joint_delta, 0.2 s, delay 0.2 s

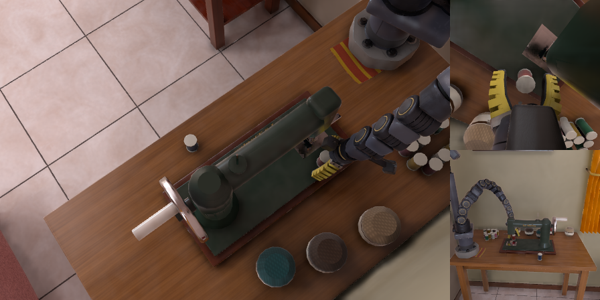R joints -3 16 -25 28 38 9 86, 365 36 43, 6 -32 -94, -99 -17 0, 57. Camera 693 37 941, -24 -20 -95, -56 83 -4

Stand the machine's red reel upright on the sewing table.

R503503499500500498501499
